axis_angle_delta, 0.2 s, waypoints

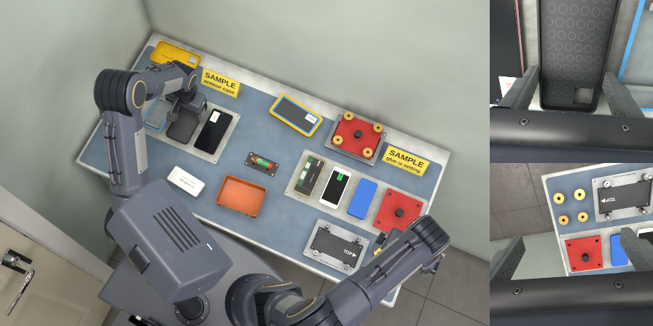R 301 -386 258, 0 0 -100, 0 100 0, 110. L 456 318 30, -1 0 -100, -8 100 0, 73. Base. Camera -88 -221 1603, 29 19 -94, 50 -87 -2

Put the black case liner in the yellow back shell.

right position: 0.0 0.0 0.0
left position: 0.0 0.0 0.3; rotation: -0.02 -0.93 -0.37 0.1; gripper: 7.2
base: 0.0 0.0 0.0
